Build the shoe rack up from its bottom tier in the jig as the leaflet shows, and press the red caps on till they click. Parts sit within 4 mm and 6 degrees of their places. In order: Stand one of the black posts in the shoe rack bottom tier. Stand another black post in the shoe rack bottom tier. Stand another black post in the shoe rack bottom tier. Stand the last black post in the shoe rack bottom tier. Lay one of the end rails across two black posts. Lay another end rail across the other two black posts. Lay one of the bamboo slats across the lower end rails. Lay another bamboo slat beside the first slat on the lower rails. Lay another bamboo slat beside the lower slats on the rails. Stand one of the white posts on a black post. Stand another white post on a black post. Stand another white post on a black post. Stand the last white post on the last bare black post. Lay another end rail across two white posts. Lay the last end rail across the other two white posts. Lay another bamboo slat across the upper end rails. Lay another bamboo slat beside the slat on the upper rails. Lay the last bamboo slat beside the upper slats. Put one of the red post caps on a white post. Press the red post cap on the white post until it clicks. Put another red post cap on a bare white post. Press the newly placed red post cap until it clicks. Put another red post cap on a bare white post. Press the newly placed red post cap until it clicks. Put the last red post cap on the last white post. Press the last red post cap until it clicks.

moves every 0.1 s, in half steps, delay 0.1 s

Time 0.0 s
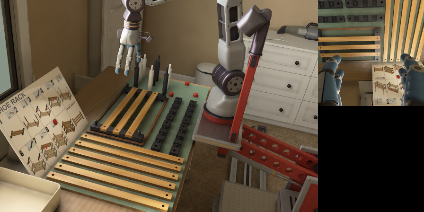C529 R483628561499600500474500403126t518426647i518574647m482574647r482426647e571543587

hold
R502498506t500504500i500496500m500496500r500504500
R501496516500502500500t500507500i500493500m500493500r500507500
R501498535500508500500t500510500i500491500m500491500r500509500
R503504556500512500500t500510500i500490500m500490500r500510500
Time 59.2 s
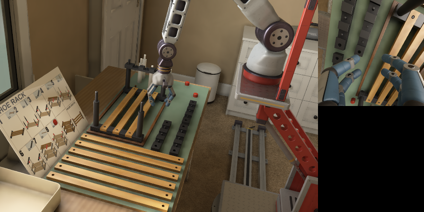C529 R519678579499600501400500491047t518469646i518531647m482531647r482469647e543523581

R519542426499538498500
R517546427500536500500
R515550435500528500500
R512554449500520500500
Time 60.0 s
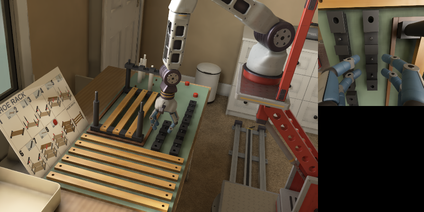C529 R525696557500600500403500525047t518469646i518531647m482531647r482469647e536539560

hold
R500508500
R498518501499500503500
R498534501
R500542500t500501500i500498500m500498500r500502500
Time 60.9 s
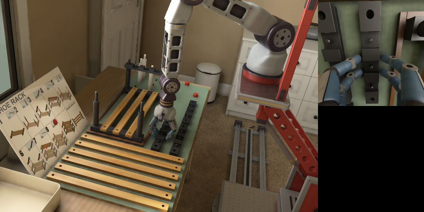C529 R524705557499600500403499525039t518473646i518527647m482527646r482473647e532549559

Rt500505500i500495500m500495500r500505500
Rt500501500i500499500m500499500r500501500
Rt500507497i500488496m500488496r500511496
Rt500514495i500478492m500478492r500522492
Rt500519492i500471488m500471488r500528488
R500500500t500519493
R500498500i500473489m500473489
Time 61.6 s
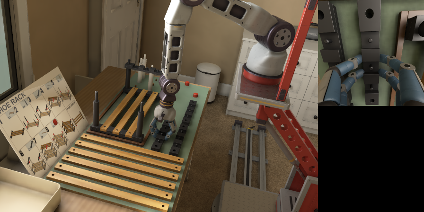C529 R525706557499600500403499525030t518477646i518523646m482523646r482477646e532549559

R500488500
R500474500
R500452500500498500500
R498434501500494500500
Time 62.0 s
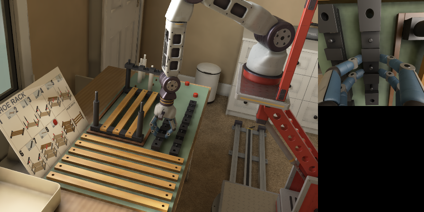C529 R525702557499600500403499525030t518477646i518523646m482523646r482477646e533547560

R497424499500484500500
R497424499500474500500
R497428499500466500500
R494434499500464500500
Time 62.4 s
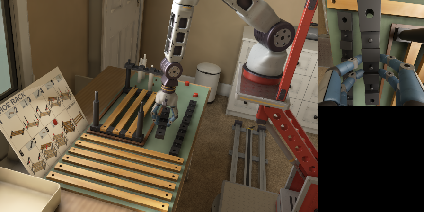C529 R524686557499600500401499511030t518477646i518523646m482523646r482477646e540533562

R490436499501464497500
R487438499501464497500
R483440499500464500500
R480440499500464500500
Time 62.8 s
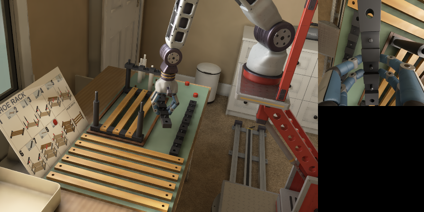C529 R522673557500600500401499483030t518477646i518523646m482523646r482477646e548521564

R475442497500464500500
R469446496500464500500
R463450495500462500500
R459454496500462500500
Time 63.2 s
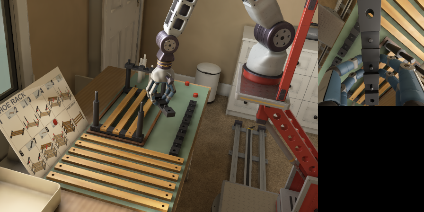C529 R516660557499600500410499457030t518477646i518523646m482523646r482477646e554513566

R451458494500464500500
R448466493500464500500
R445474493500464500500
R442478492500464500500
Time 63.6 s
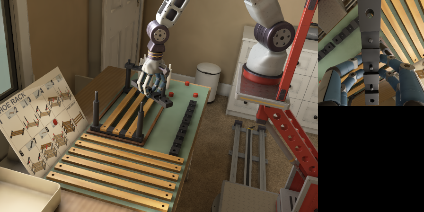C529 R506652555499600500425499434030t518477646i518523646m482523646r482477646e557511568

R438484492500464500500
R438488492500464500500
R438490492500464500500
R438492492499464503500
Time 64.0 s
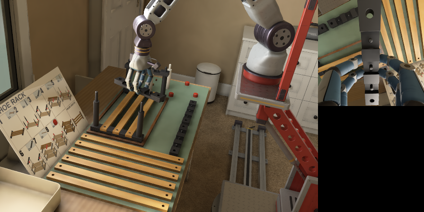C529 R493649554500600500445500416030t518477646i518523646m482523646r482477646e553514568

R436496494499464503500
R438500492500466500500
R445510493500476500500
R456520495500484500500
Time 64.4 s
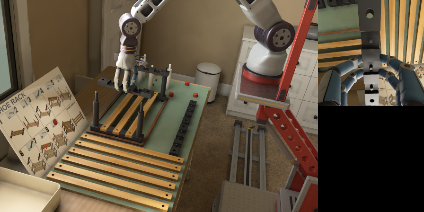C529 R480648552500600500468500405030t518477646i518523646m482523646r482477646e547520567

R475526497
R492526498
R500514500499500503500
hold
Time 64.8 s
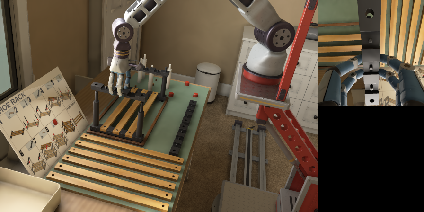C529 R475653551500600500473500404030t518477646i518523646m482523646r482477646e543527567

R500498500
hold
hold
R502504499502498499500
R502508499
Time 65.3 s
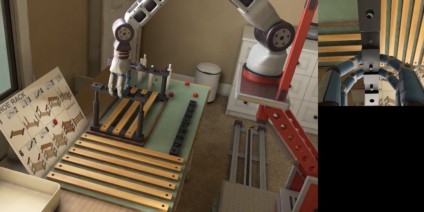C529 R475654552499600500473500404030t518477646i518523646m482523646r482477646e543527567

R500510500500498500500
R500510500
R500510500
R500510500
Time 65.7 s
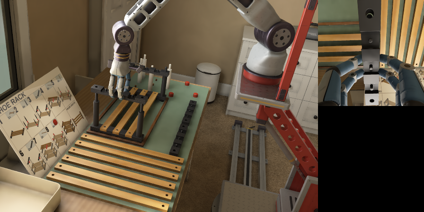C529 R475656551499600500474500403030t518477646i518523646m482523646r482477646e542528566

R500510500
R500512500
R500512500
R500510500
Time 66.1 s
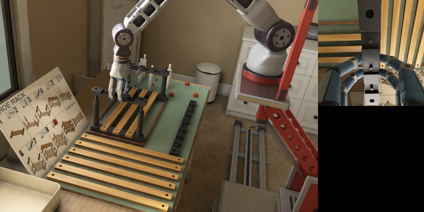C529 R475658551499600500474500403030t518477646i518523646m482523646r482477646e541529566

R500510500
R500510500
R500510500
R500510500
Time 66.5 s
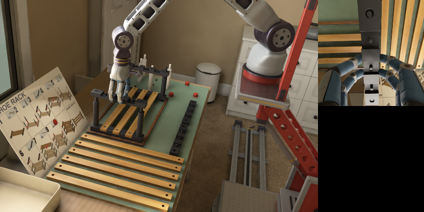C529 R475661551499600500474500403030t518477646i518523646m482523646r482477646e540531566

R500510500
R500510500
R500510500
R500512500
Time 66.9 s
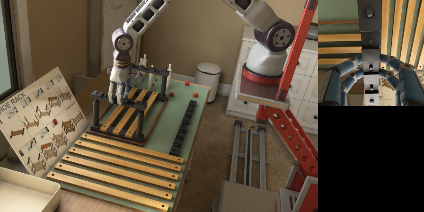C529 R475663551499600500474500403030t518477646i518523646m482523646r482477646e539532565

R500510500
R500510500
R500510500
R500510500
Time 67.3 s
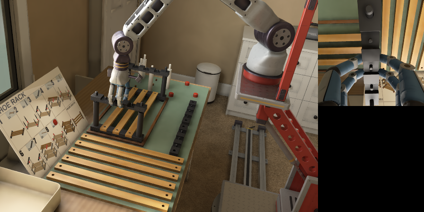C529 R475666551499600500474500403030t518477646i518523646m482523646r482477646e538534565

R500510500
R500510500
hold
R501502502
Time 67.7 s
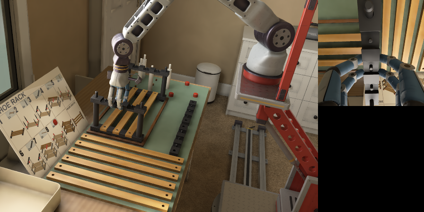C529 R475668551499600500474500403030t518477646i518523646m482523646r482477646e537535565

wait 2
R502502499t500514495i500479492m500479492r500520493
R502500499t500505499i500493498m500493498r500507498
Rt500499500i500500501m500500501r500500501
R500498500i500501500m500501500r500499500
R500498500
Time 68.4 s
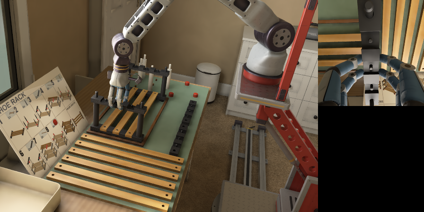C529 R475667551499600500474500403033t518476646i518524647m482524646r482476646e537535565

R500496500t500500499i500500499m500500499r500500499
R500490500t500497500i500502500m500502500r500498500
R500480500t500494500i500506500m500506500r500494500
R500462500
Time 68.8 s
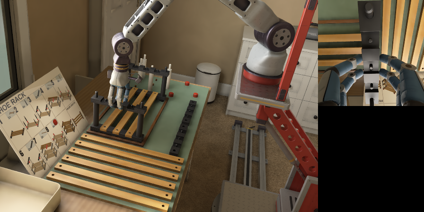C529 R475666551499600500474500403036t518474646i518526646m482526646r482474646e538535565

R504444495
R520442483i500501500m500501500
R542454468t500501500i500498500m500498500r500502500
R562468453t500504500i500495500m500496500r500504500
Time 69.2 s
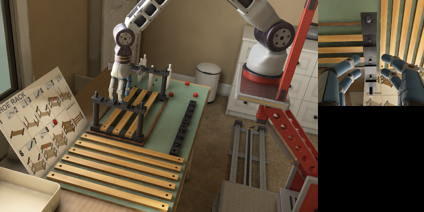C529 R477656550499600500474500403046t518469646i518531646m482531646r482469646e543527565

R577480438i500496500m500496500r500504500
R585490433t500501501
R585498433t500507498i500489497m500488497r500511497
R580512436t500500501i500499500m500499500r500501500
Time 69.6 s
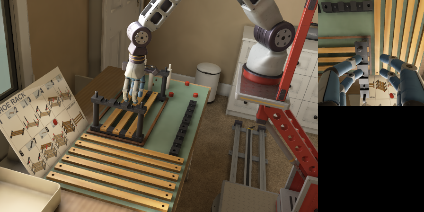C529 R493651538499600500474500403039t518472646i518527646m482527646r482473646e552518558

R573528443t500500501i500502501
R552548459500498500500t500498501
R530566476
R512588490
